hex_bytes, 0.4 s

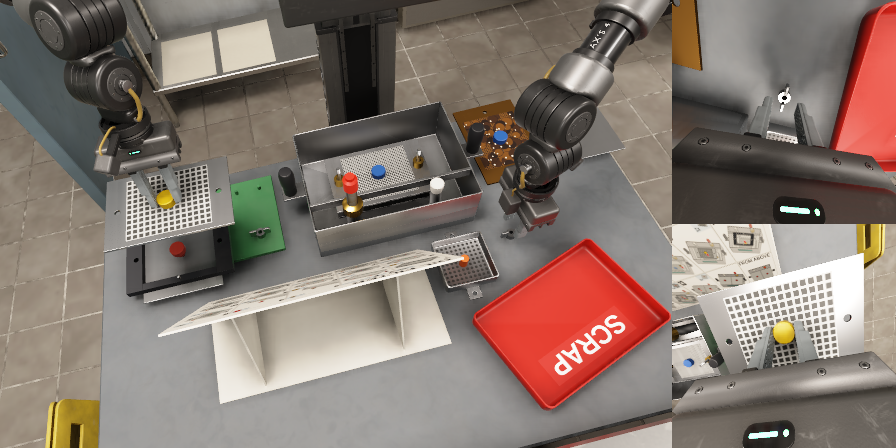R -337 631 436, 5 97 -24, -98 0 -21, 28. L 269 817 462, 0 100 0, 29 0 -96, 32. Base. Camera 865, -8 86 50, 100 9 0

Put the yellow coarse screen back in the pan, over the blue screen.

60138E82A800800800FEE800800800800800800B5F800800800
